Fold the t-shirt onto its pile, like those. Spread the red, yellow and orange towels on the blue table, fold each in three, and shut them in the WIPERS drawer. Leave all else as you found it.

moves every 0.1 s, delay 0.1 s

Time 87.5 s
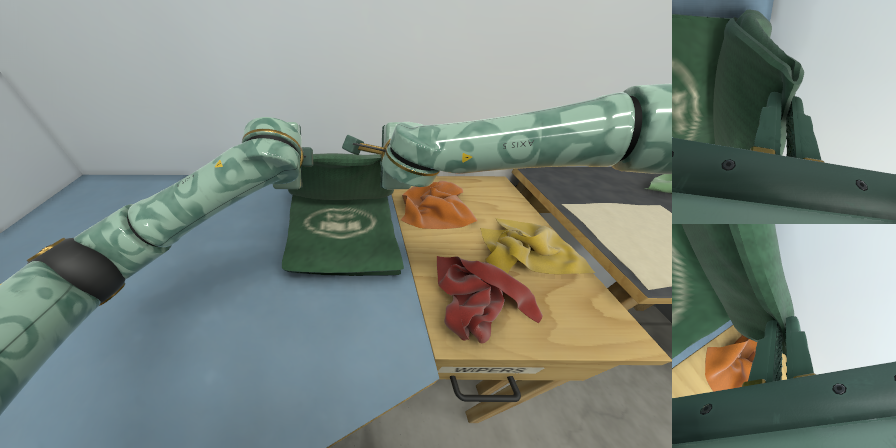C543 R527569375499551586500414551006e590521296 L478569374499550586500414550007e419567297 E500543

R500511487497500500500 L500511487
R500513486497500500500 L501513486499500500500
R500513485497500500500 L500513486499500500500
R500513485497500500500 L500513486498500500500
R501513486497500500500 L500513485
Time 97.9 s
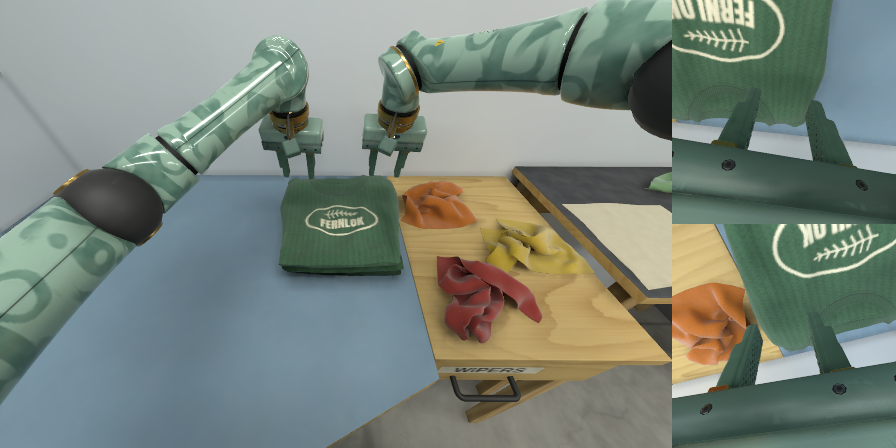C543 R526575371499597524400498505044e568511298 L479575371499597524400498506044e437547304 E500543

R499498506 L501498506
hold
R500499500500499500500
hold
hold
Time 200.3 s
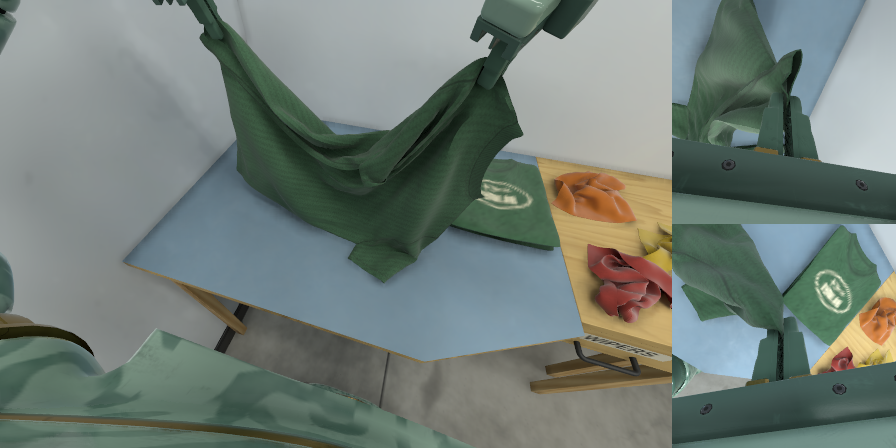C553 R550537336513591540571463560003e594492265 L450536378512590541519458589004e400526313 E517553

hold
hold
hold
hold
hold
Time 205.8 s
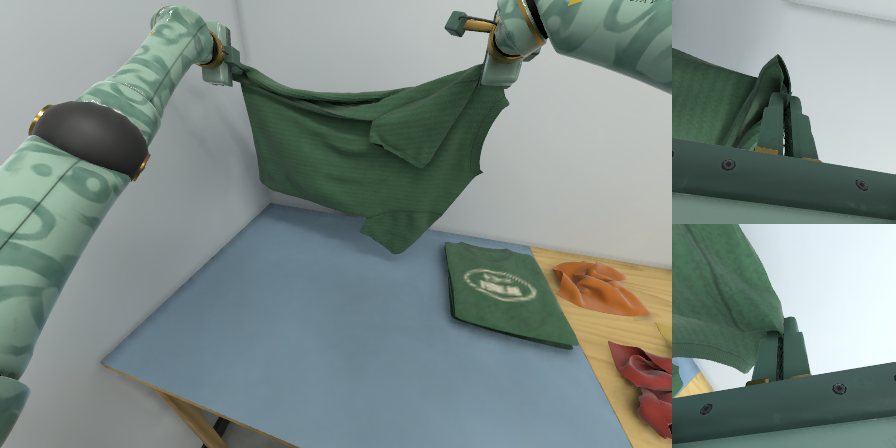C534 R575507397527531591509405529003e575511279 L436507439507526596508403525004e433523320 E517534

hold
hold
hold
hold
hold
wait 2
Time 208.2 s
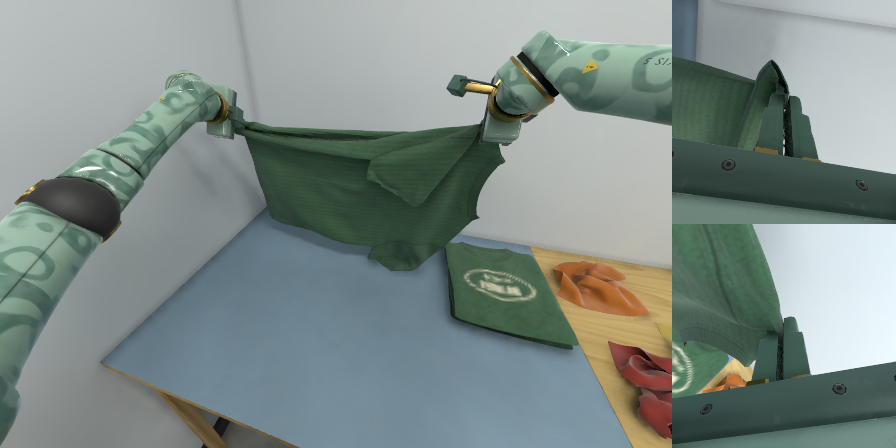C534 R577534385526549583514413547003e592512273 L432542432505543590513410542004e413545318 E517534

R491529469492500503500 L490526472492499502500
R490529467492500503500 L489525469492499502500
R490529466492500502500 L488524467492500503500
R489529465492501502500 L488524466492500503500
R489530464492501502500 L488525466492500502500
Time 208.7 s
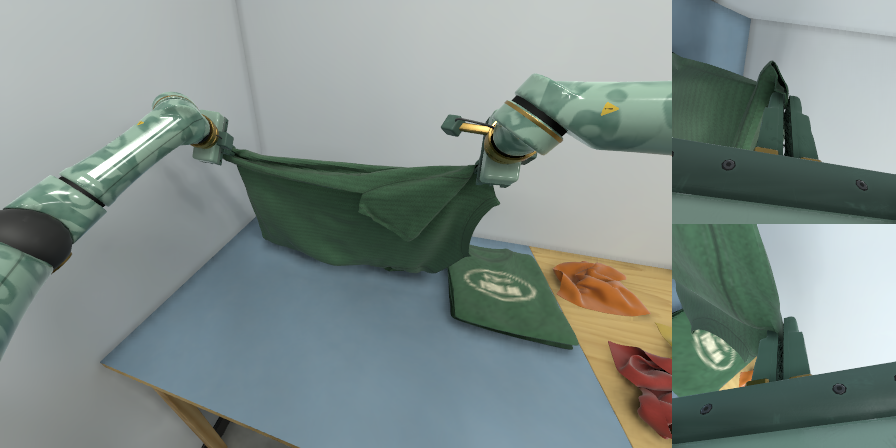C534 R572550368523561576517421559003e600511267 L427557417502555583517418554004e399552309 E517534

R489530464493500502500 L488525466492500502500
R489530464493500503500 L488524466492499503500
R489530465492500503500 L489525466492499503500
R489530466492500502500 L489526466492500503500
R490530467492501502500 L489526468492500503500
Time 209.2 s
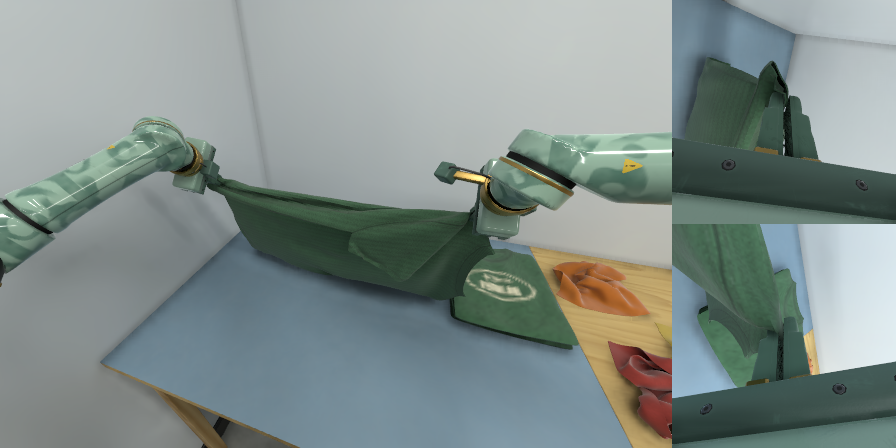C534 R566567350520571567520430568003e605511263 L421571398498566575520427565004e386553298 E517534

R490530468492501502500 L490526470492499502500
R491529470492500503500 L491527472492499502500
R492529471492500503500 L491528473492500503500
R492530472492500502500 L492528474492500503500
R491530473492500502500 L492528474492500502500
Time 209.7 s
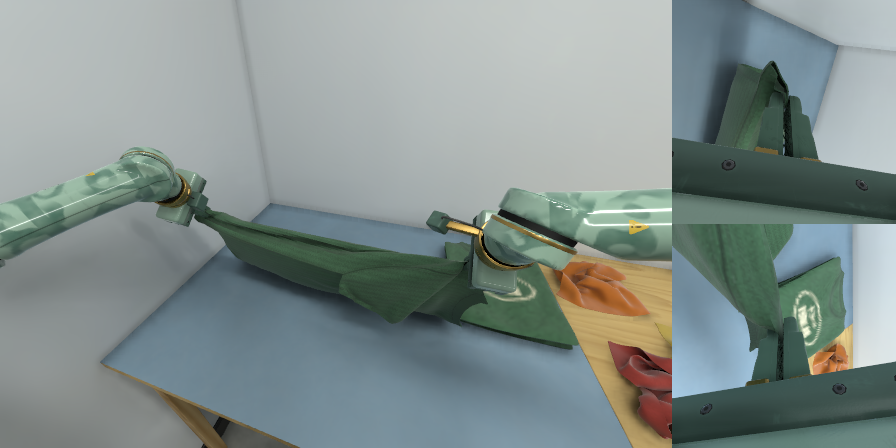C534 R561583333518581557524441577003e608515263 L416586382494576565523438575004e378552288 E517534

R491530472491500503500 L491529474492500502500
R492529472492500503500 L491529474493500503500
R492530472492500502500e500510505 L492529474493500503500
R492530472492500502500 L492529474492500503500
R492529473492500502500 L491529474492500502500
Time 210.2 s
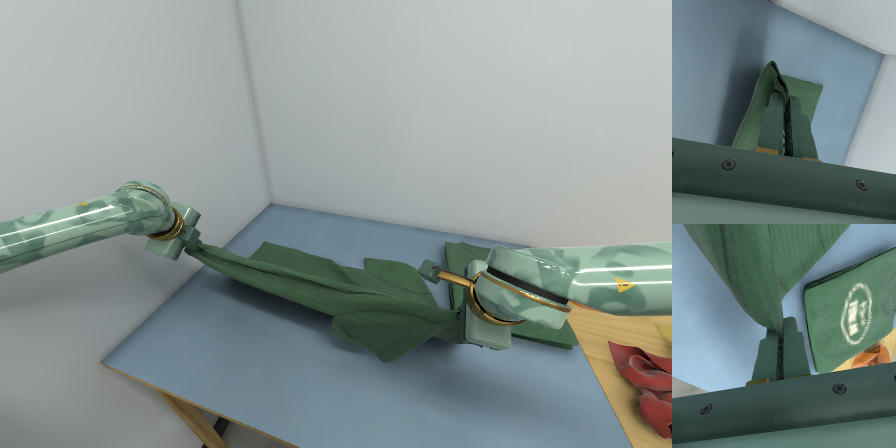C534 R556599318514589544526454585003e609522266 L412602368491583554525449582004e374551282 E517534

R492530473492500503500 L491529474493500502500
R492529472492500503500 L492528474493500503500
R492529472492500503500 L492528474493499503500
R492529472492500502500 L492528474493500503500
R492529472492500502500 L492528473492500503500
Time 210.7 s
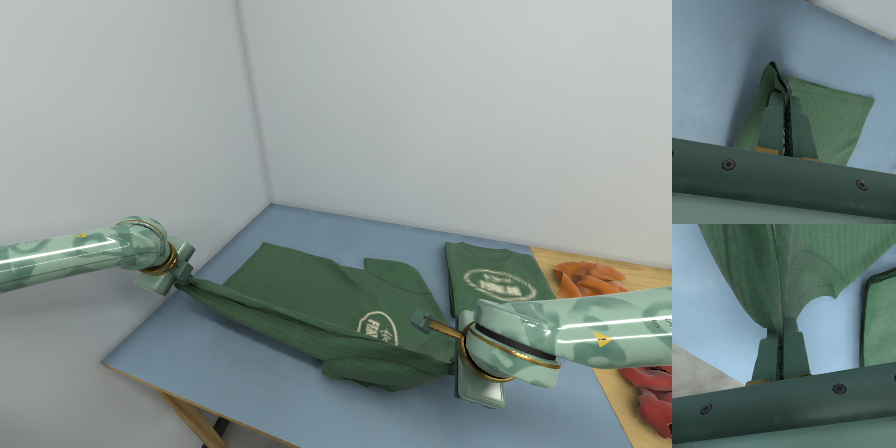C534 R552616303510595531528468591003e609531269 L408618354487589543527462588004e372549277 E517534

R491529472492500502500 L492527473492500503500
R491529471492500503500 L492527473493500503500
R492528471492500503500 L492526474493500502500
R492527471493500502500 L492525474493500502500
R492525473494500502500 L492523476494500502500
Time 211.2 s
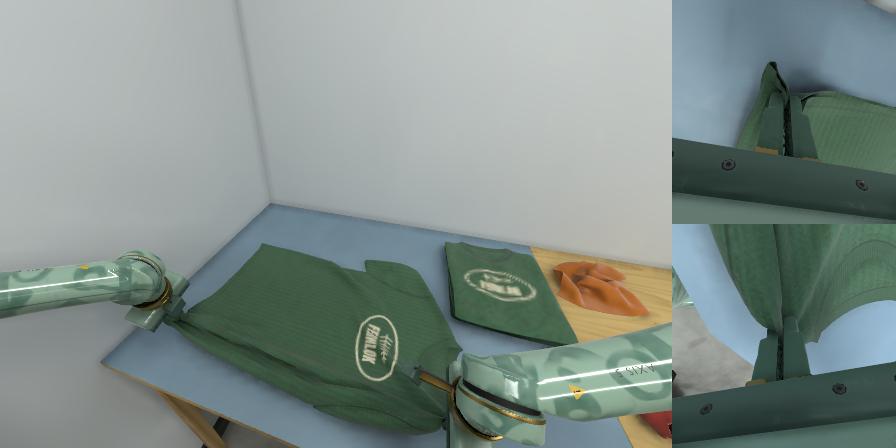C534 R547632288505598516529483594003e608543271 L404633340483594530528475593004e371550275 E517534

R493522476494500502500 L493520478494500502500
R494517481495500502500 L495515483495500502500
R496512486497500501500 L496510488497500501500
R498506492 L498506493498500501500
L499502497
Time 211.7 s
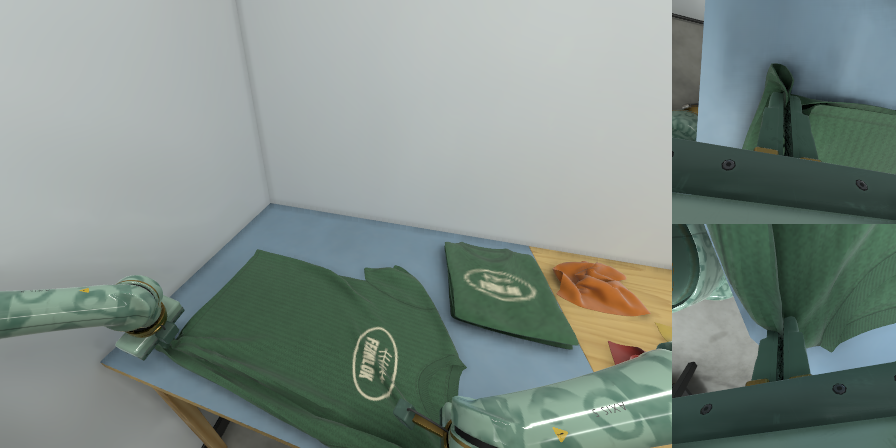C534 R544643277503600507529492595003e606553272 L401642330480596522529485594004e371550274 E517534

hold
hold
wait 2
R501499500499500500500
hold
R501500500
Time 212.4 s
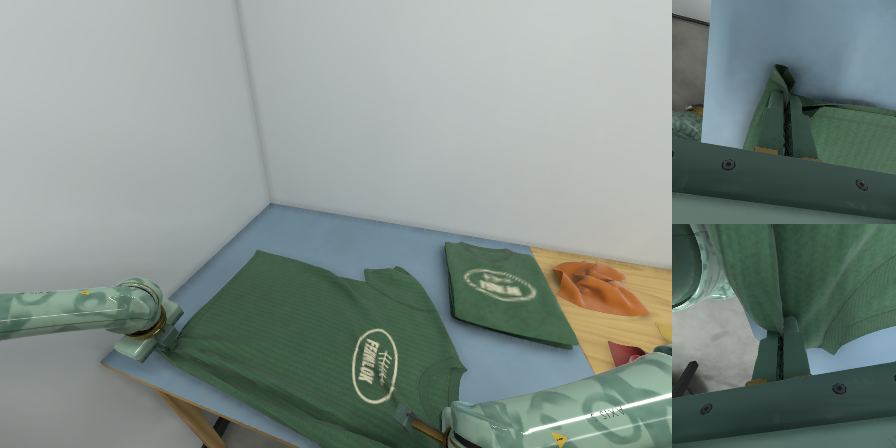C534 R544643276503600507529493595003e606553272 L400643329479596521529486595004e371551274 E517534

hold
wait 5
E500502
E500518
E500543
E500564
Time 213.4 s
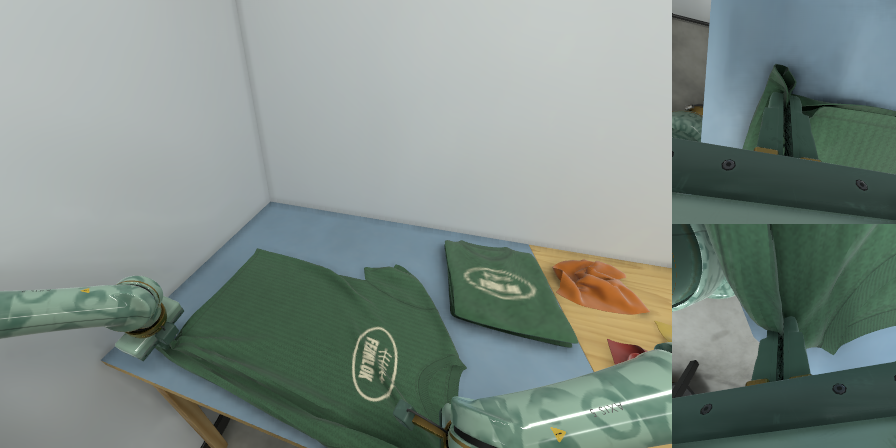C535 R544643277503600506529493595003e606553272 L400642329479596521529486595004e371550275 E517535

E500565
E500546
hold
hold
hold
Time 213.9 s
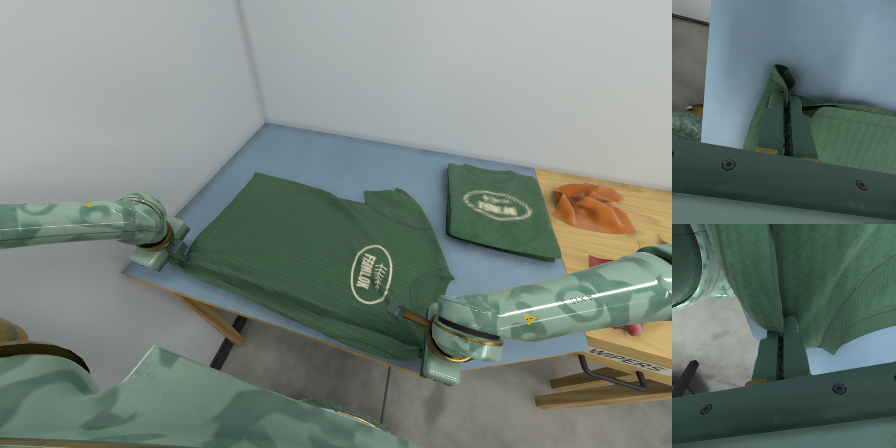C551 R544637279503600506529493595003e606547274 L401637332479596521530486594004e371545278 E517551

hold
hold
hold
R500499500500500500540 L500500500500500500540
R500499500500500500540 L500500500500500500540
R500500500500500500530 L500500500500500500535
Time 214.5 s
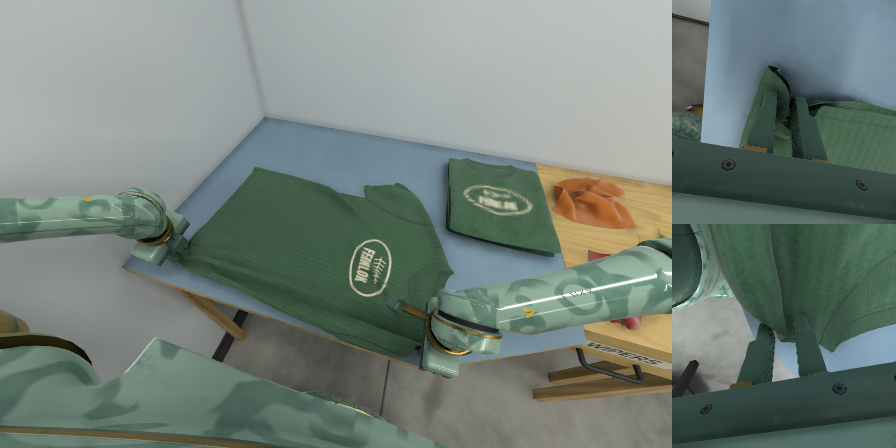C552 R544637279503600506529493595035e606547275 L401637333479596521530486594031e371544278 E517552

L500499499
hold
hold
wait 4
R500491499e500491501 L500492500
R500482500 L500482501500500499500
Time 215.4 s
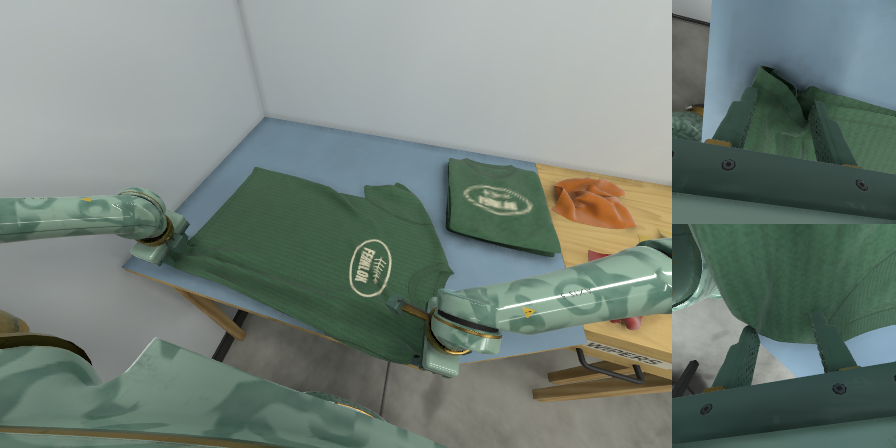C552 R544637279503600506529493595050e606547275 L401637332479596521530486594050e371544278 E517552

R499473500 L501473501
R500470501500500501500 L502470501499500499500
R501473504500501501500 L503473504498500499500
R503479508 L504480508
R506484519499501500500 L508485518497500500500
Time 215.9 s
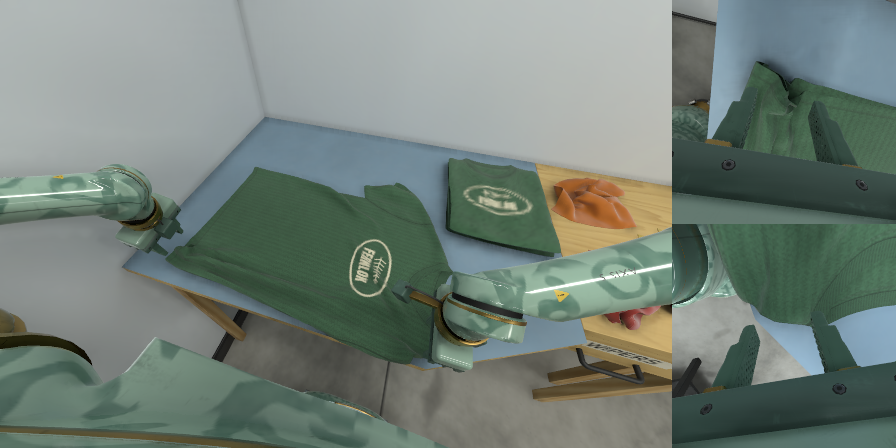C552 R544624280502600507530493595050e608537273 L401624334481596520529486595050e369539275 E517552

R510487529 L512487527496501500500
R513490538499501500500 L515489536496501500500
R516491544499501500500 L517491541497501500500e519520534
R516493547499501501500 L518494543497501500500e523518536
R516495546499501501500 L518494543497501500500
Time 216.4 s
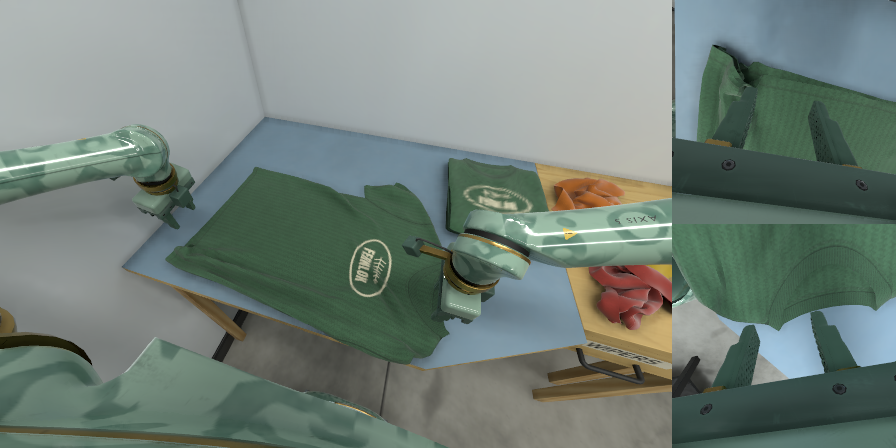C552 R550617297502600505531495595050e610531271 L408617349482597514531492595050e375548286 E517552

R514498542499501500500 L517498539497501500500
R513499538499501500500 L516500538498501500500
R512503535 L515504535499501500500
R511506533500501500500 L515507534499501500500
R511510532500501500500 L515511535499500500500
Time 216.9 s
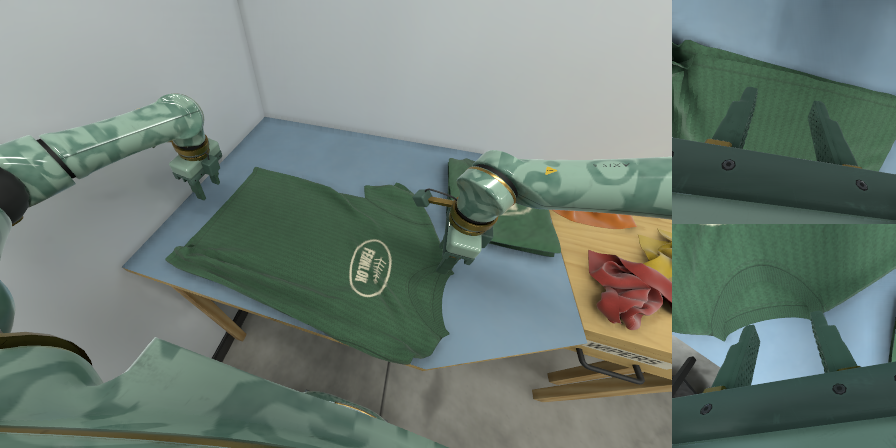C552 R557617319500600502533498594050e607532274 L417617371483598509533498594050e391556304 E517552

R511512532500501500500 L515514534499500500500
R510514529 L514515531499501500500
R508514525500500500500 L512515527499501500500
R506512519500500500500 L509513521
R504509513 L506510515500500500500
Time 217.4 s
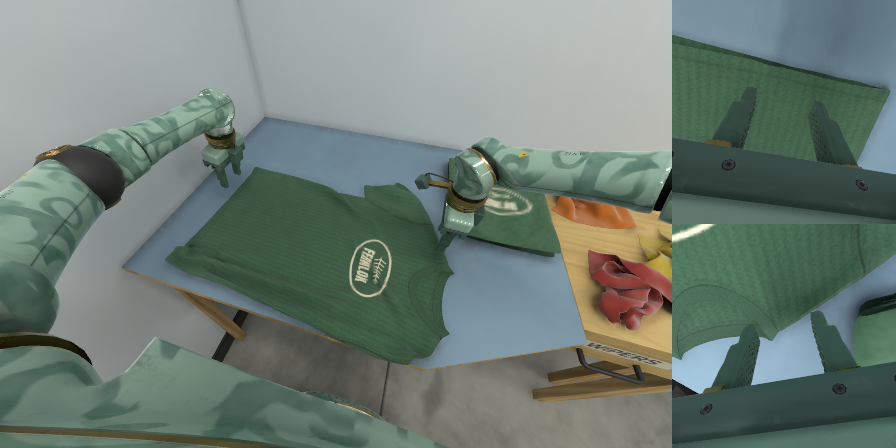C552 R562623336500600500534500594050e599539280 L424623389484599505534501594050e413561317 E517552

R502505507 L502505508
L500502502
hold
hold
hold
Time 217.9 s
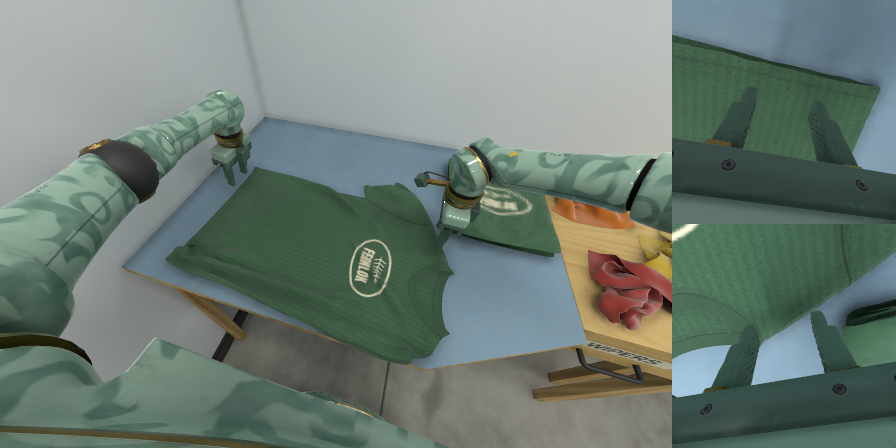C552 R563626340500600500534500594050e596542281 L426626393484599505534501594050e422561320 E517552

hold
R500505500 L500506500
R500512500 L500512500
R500515501499500500500 L501515501
R500515501 L501514501
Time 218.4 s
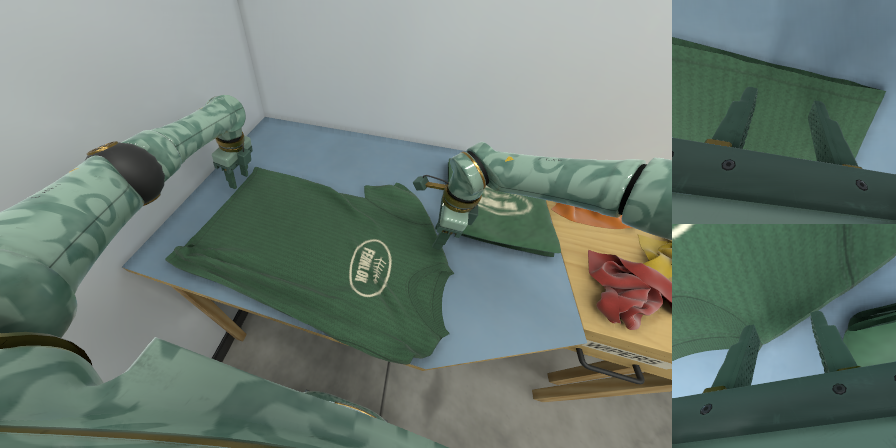C552 R564629340500600500534500594050e596544281 L426629393484599505534501594050e423562320 E517552

R500514501 L501514501
R500514500 L501514501501501501500
R500514500 L501514501
R499514501 L500514500
R500508501 L500508500500500500500
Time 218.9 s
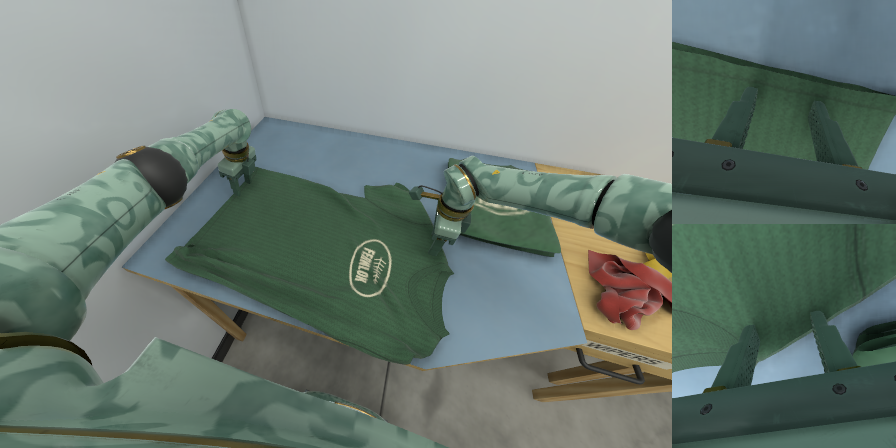C552 R563637340500600500534501594050e593549282 L427638394483598505535501594050e431564321 E517552

L500502500
hold
hold
hold
R500501500 L500501500
R500502499 L500502499
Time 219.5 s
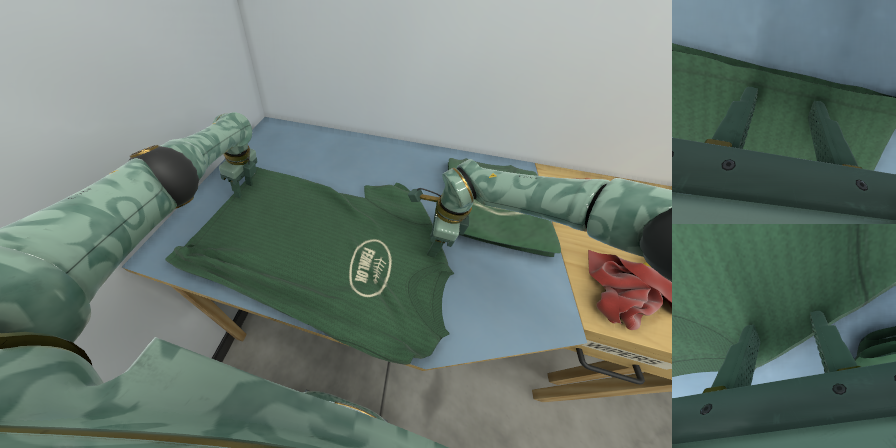C552 R564639341500600500535500594050e592551282 L427639394483598505535501594050e435564322 E517552

R499503499 L500503499
L499503498
R500501500
L499501499
hold
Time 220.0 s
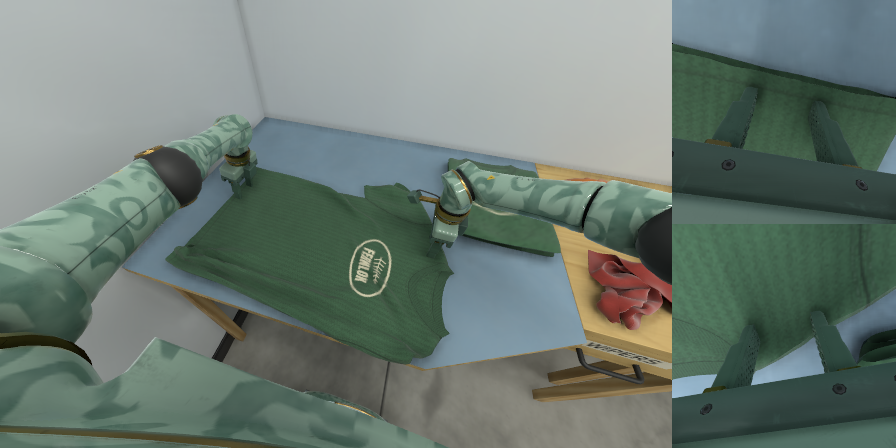C552 R563640341500600500535500594050e592552283 L427640394483598506534500594050e436565322 E517552

hold
R499499500500500499460 L499501498499500500490
R499499500500500499490 L499502498499500500490
R500500500500500500461 L500502499500500501490
R501501499 L500503498500500501490
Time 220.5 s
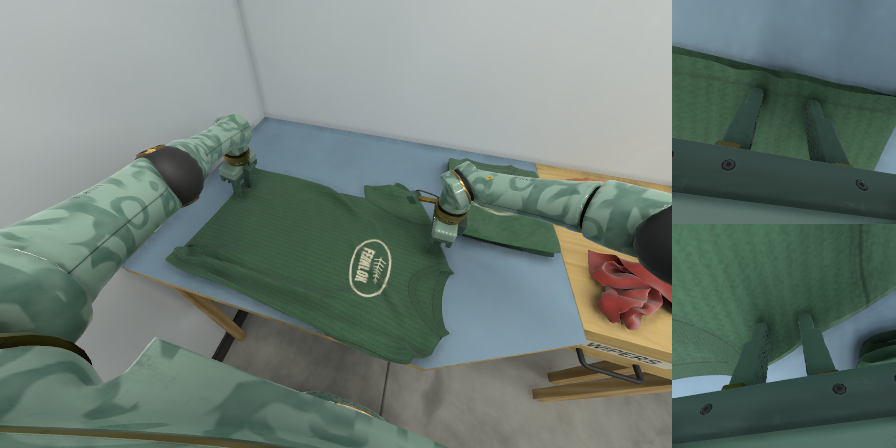C552 R563640341500600500535500594040e591552283 L426640394484599506535500594040e438564322 E517552

R500501499 L499503498499500500490
R499501500 L499503498499500500490
R499502500 L499503498499500500490
R500503500 L499503498500500500490
R500503500 L499503498500500500490
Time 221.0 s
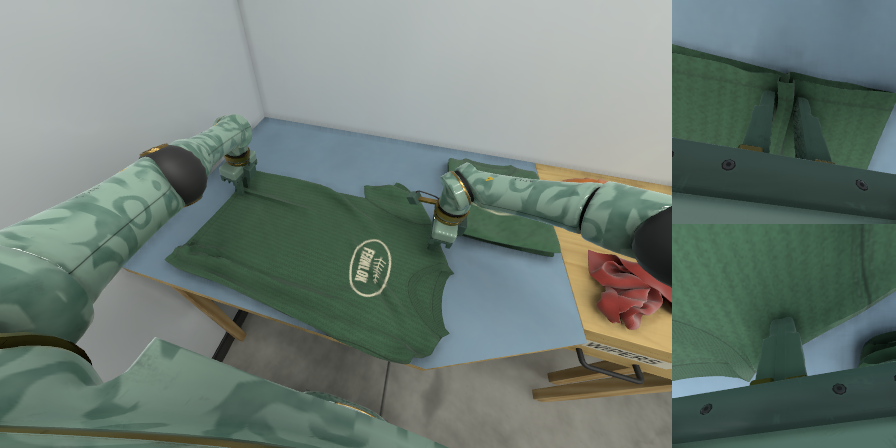C552 R563641341500600500535500594000e591552283 L426640394483598506535501594019e439564323 E517552

R500503500 L499503498500500501495
L499503498499500501495
hold
L500504499
L500504499500500500500
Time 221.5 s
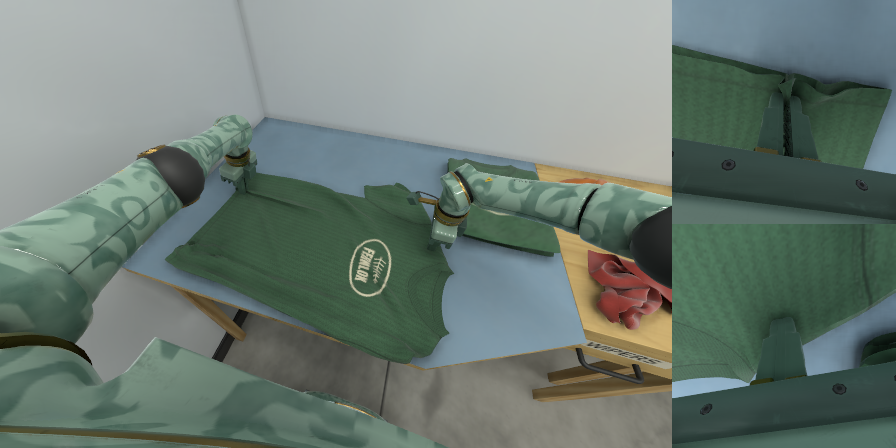C552 R563641341500600500535500594000e591553283 L426640394483598505534501594004e438564322 E517552

L500504499500500500490
hold
hold
L500503499
hold
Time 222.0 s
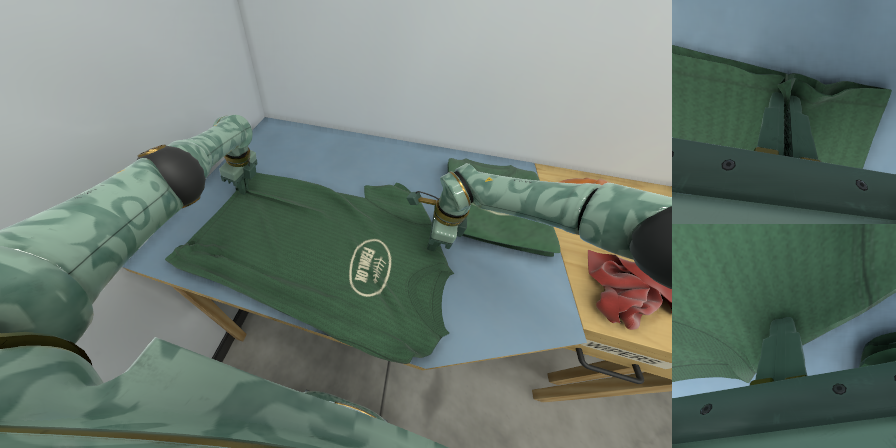C552 R563641341500600500535500594000e591553283 L426640395483598506534501594004e438565323 E517552

hold
L500504499
hold
hold
L500503499
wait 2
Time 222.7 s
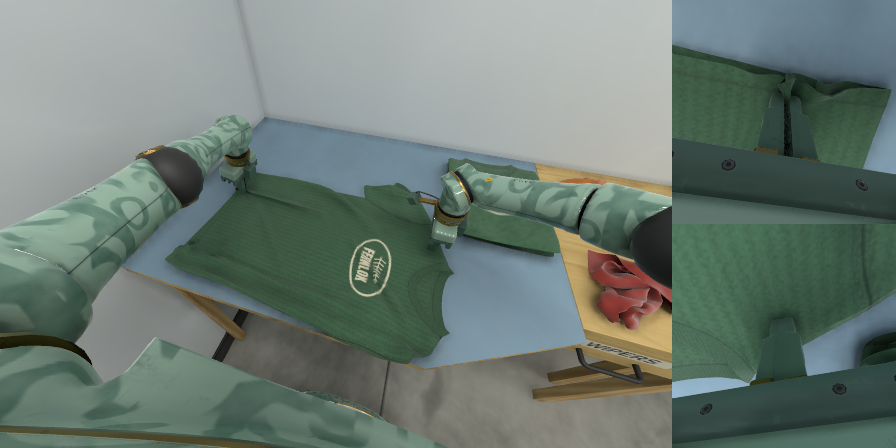C552 R563641341500600500535500594000e591553283 L426640394483598506534501594004e437565322 E517552

L500504499
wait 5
L500500501
hold
L500501500
hold
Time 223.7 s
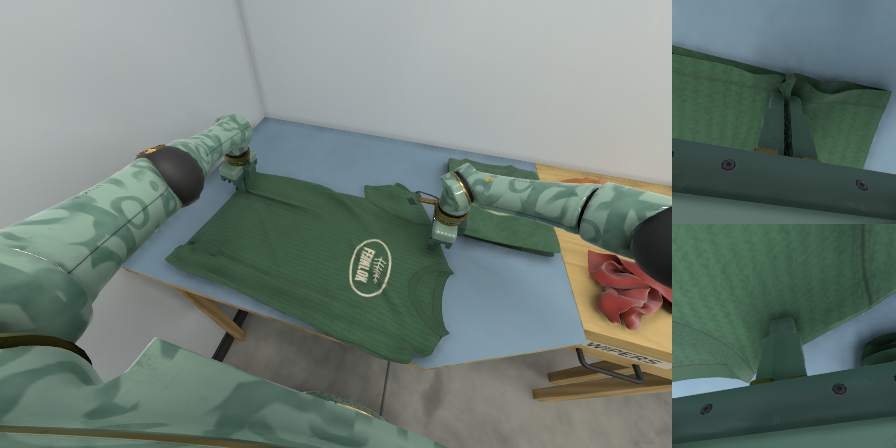C552 R563641341500600500535500594000e591553283 L426640395483598506534501594004e438564322 E517552

hold
L500500500
hold
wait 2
R500501499500500500540 L500500500500500500540
R500500499500500500540 L500500500500500500540
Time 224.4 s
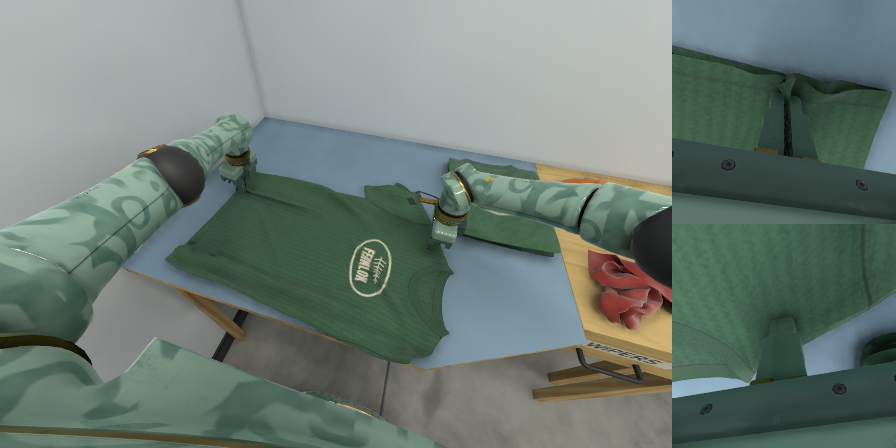C552 R563641341500600500535500594000e591553283 L426640394483598506534501594004e438564322 E517552

R500501500500500500535 L500500500500500500540
R500503500 L500500499500500500516
hold
hold
hold
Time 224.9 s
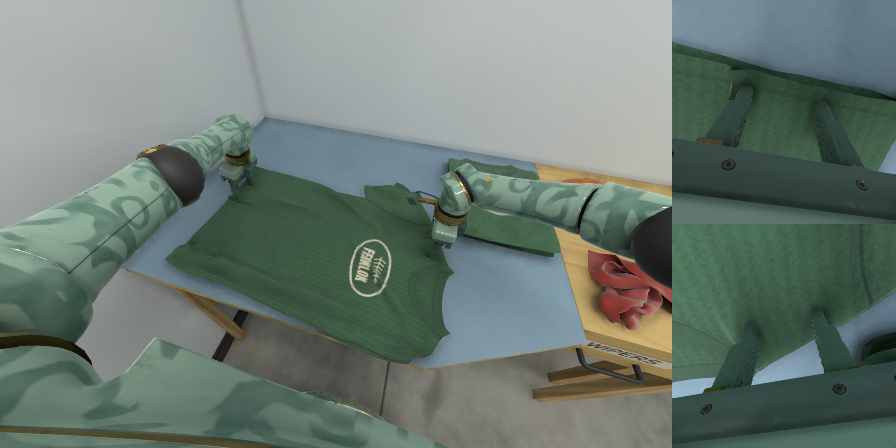C552 R563641341500600500535500594050e591553283 L426640395483598506534501594058e438564322 E517552

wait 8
R500503499
hold
hold
hold
hold
hold
L500501499
L499502499
L499503499
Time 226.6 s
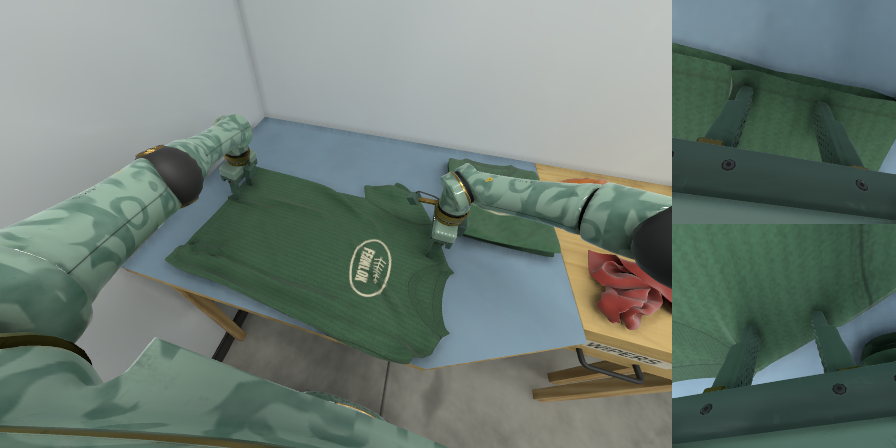C552 R563641341500600500535500594050e591553283 L426640394483598506534501594058e437565322 E517552

hold
hold
hold
R500503500500500500490 L499503498499500500490
R500503500500500500490 L499503498499500500490
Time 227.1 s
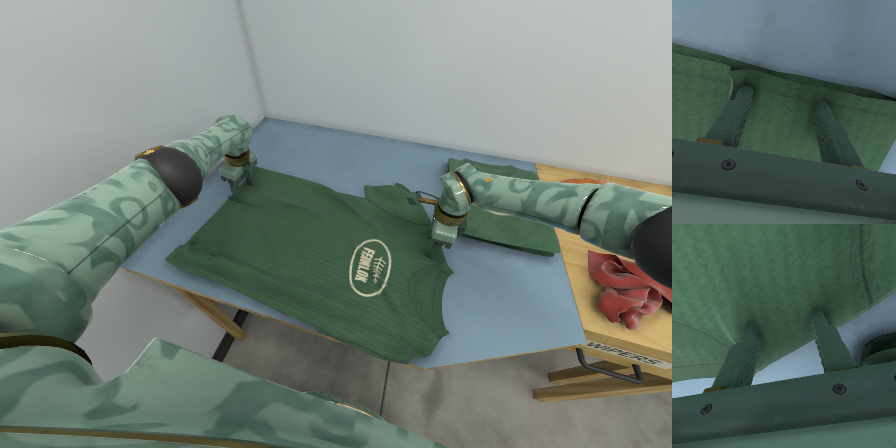C552 R563641341500600500535500594050e591553283 L426640395483598506535500594058e437565322 E517552

R500503499499500500490 L499503499499500500490
R500503499499500500490 L500503499499500501490
R500503500500500500490 L500503499499500501490
R500503500500500500490 L499503498499500500490
R500503499500500499490 L499503498499500500490
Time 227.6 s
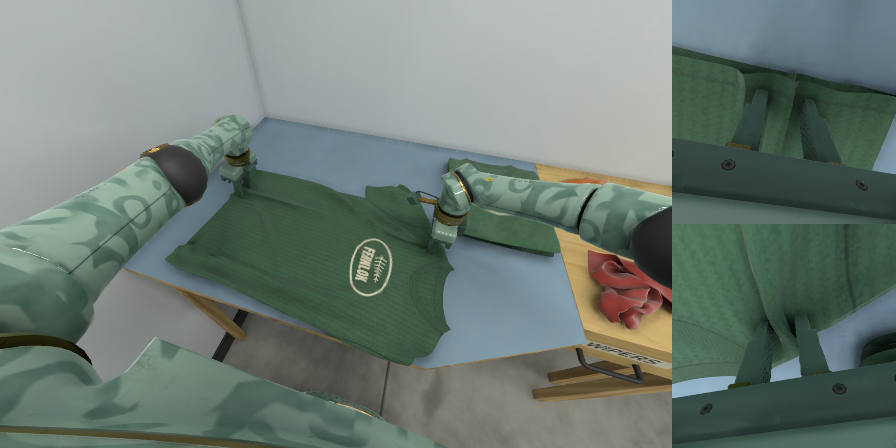C552 R563641341500600500535500594020e591553283 L426640395483598506535500594028e439564323 E517552

R500503499500500499490 L499503499500500501490
R500503499500500500494 L499504499500500501490
R500503500499500500495 L499504498500500500491
L500504498499500500494
R500503499500500500500 L500504498499500500495
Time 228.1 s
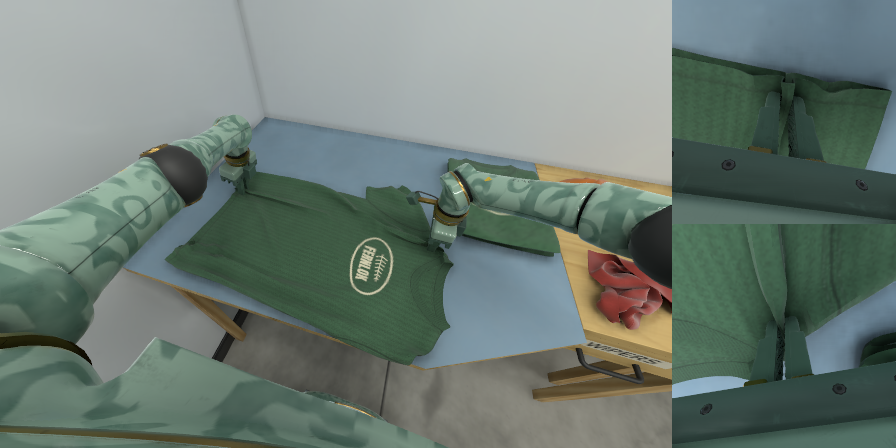C552 R563641341500600500535500594005e591553283 L426640395483598506535500594005e439564323 E517552

hold
hold
hold
L499504499500500500490
hold
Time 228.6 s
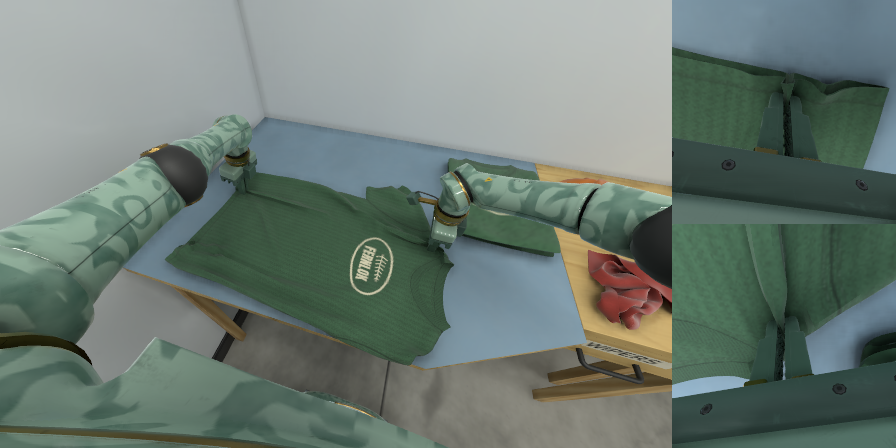C552 R563641341500600500535500594005e591553283 L426640395483598506535501594004e439564323 E517552

hold
R500504500
hold
R500503499
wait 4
L500503499
hold
L499504499
hold
R500504500
hold
hold
R500503499
hold
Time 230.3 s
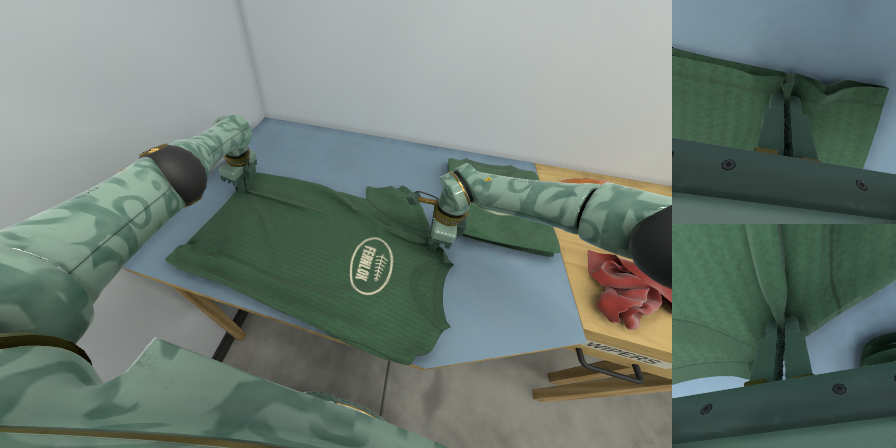C552 R563641341500600500535500594005e591553283 L426640395483598506535500594004e439564323 E517552

hold
hold
hold
hold
R500504500
hold
R500503499
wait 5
R500504500
hold
hold
R500503499
hold
hold
hold
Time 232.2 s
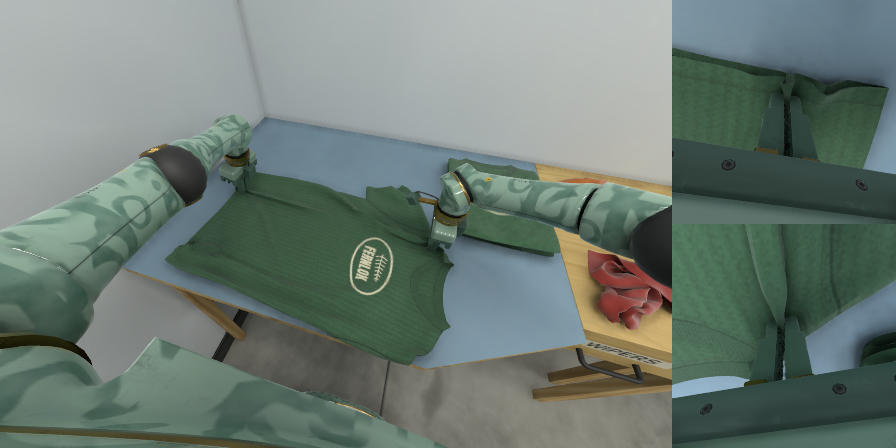C552 R563641341500600500535500594005e591553283 L426640395483598506535500594004e439564323 E517552

hold
R500504500
hold
hold
R500503499
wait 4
R500504500
hold
hold
hold
R500496499 L500497499e479505496
R501488499501500500500 L500488499500499500500e463506494
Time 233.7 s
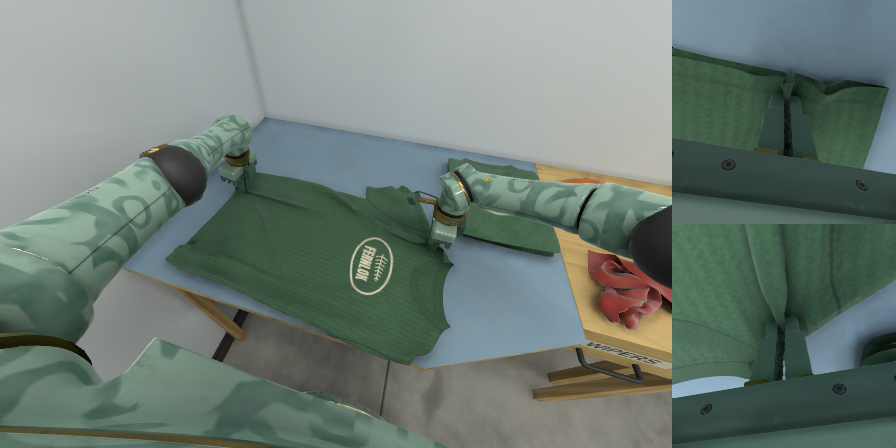C552 R563641341500600500535500594005e591553283 L426640395483598506535501594004e439564323 E517552

R500476500502500499500 L498477499502499499500e460501493
R500467499503500499500 L499468497503500499500e462495494
R501460498504500499500 L499461497505500498500e461492491
R501458499506499498500 L498459496507499497500e460491489
R500456500508499498500 L497456496508499496500
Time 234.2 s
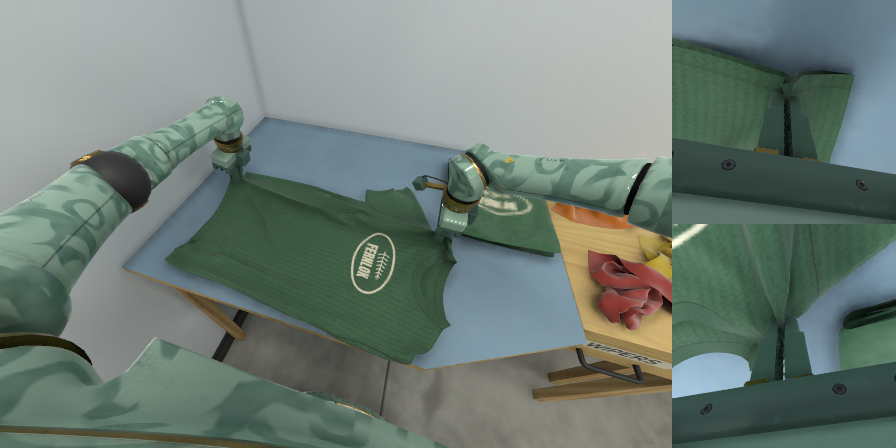C552 R564625340502600506534494594004e596543281 L426625393484598511534494594004e418564318 E517552

R499456499508499498500 L497455495509499496500
R499456500508499497500 L497455495510499496500
R499457500508500497500 L497455494510499496500
R499457500508500497500 L497455495510499496500
R499456500508499497500 L496455495510499496500
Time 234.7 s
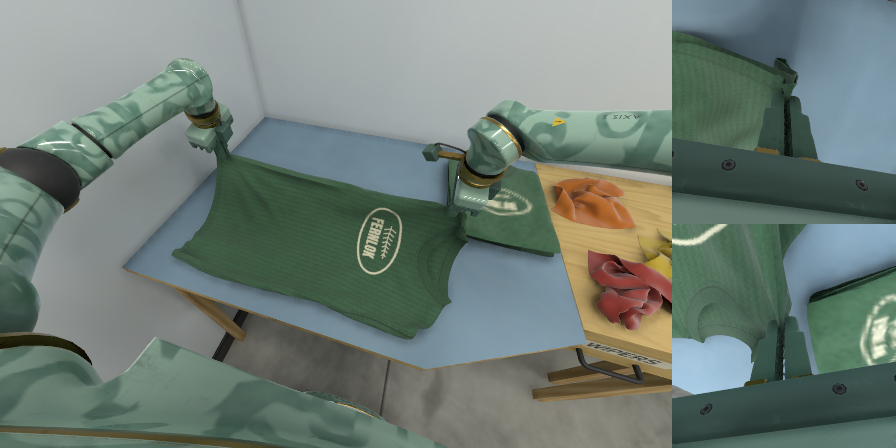C552 R563602340507597522532477592004e603526276 L424602390490595529531476592004e400557311 E517552

R499456500508499497500 L496454495510499497500
R499456500508499497500 L497454496510500497500
R500457500509499497500 L498455498510500496500
R500457500509500497500 L498456499509499496500
R499456500508500498500 L498455500509499497500
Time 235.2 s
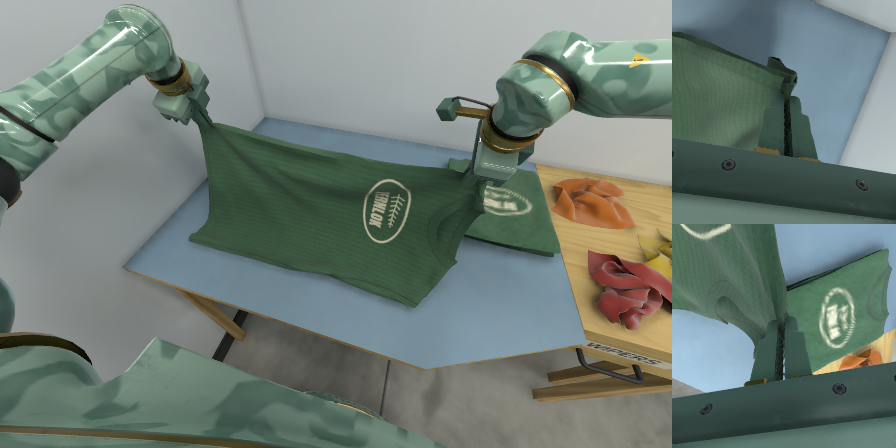C552 R563578341512592537529461587004e605512270 L423578388496589545529458586004e390550305 E517552

R500456501507500498500 L498456500508499498500
R500457503507500497500 L499457501508499498500
R500457504508499497500 L499457503508499498500
R500457505508499497500 L499456504508500498500
R501457506508500497500 L500457504508500498500
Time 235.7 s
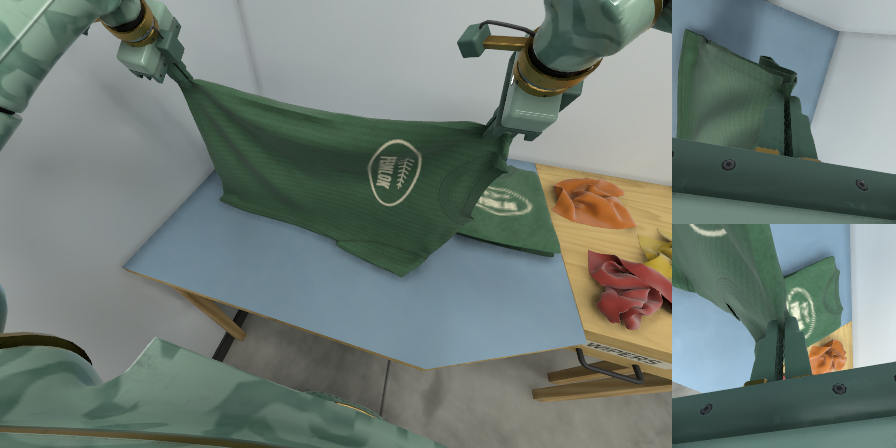C552 R563555342515585550526447581004e605501263 L422555389499581558525444579004e388544304 E517552

R501457508508500497500 L500457504508499498500
R501456508508500497500 L500457505508499498500
R502457509507500497500 L501457506508499498500
R502457510508500498500 L501457507508499498500
R502457511508500498500 L501457508508499498500
